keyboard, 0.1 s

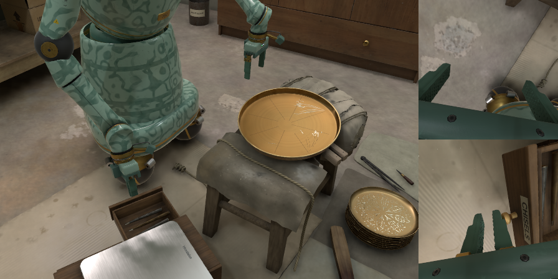R -234 829 788, 15 95 -26, 49 -30 -82, 15. L 177 642 1264, 0 100 0, -53 0 -85, 110. Camera 991, 0 61 79, 100 0 0

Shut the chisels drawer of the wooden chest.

R> d6 s9
